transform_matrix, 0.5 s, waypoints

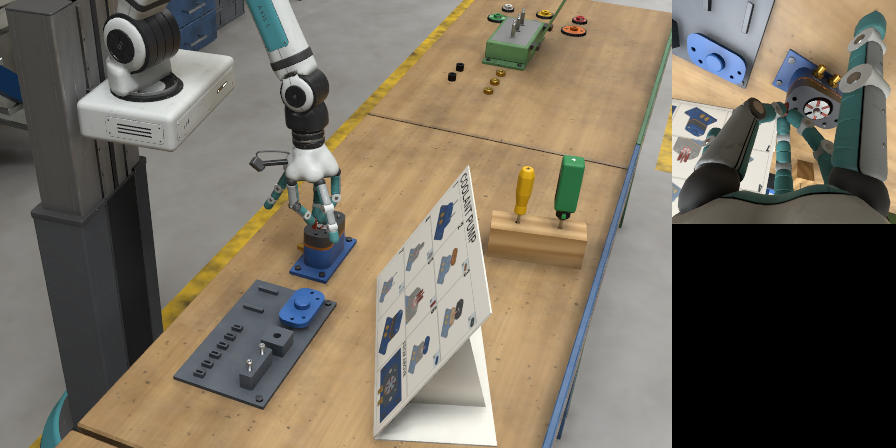R 452 -117 132, 11 -8 -99, 55 84 -1, 4, tips 0 -9 146, 101 -33 139, 7 8 147, -7 8 146, -94 -31 143. Base. Camera 853 -1444 1020, -22 81 -55, 96 28 3
matrix: -0.828 0.550 0.109 0.452 0.544 0.835 -0.081 -0.117 -0.136 -0.008 -0.991 0.132; gripper: 0.004; thumb: 0.000 -0.009 0.146; index: 0.101 -0.033 0.139; middle: 0.007 0.008 0.147; ring: -0.007 0.008 0.146; little: -0.094 -0.031 0.143
base: 0.000 0.000 0.000

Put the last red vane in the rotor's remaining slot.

matrix: -0.775 0.623 0.108 0.469 0.616 0.782 -0.093 -0.070 -0.142 -0.006 -0.990 0.123; gripper: 0.000; thumb: 0.000 -0.005 0.144; middle: 0.004 0.005 0.144; ring: -0.003 0.003 0.143; little: -0.092 -0.030 0.144
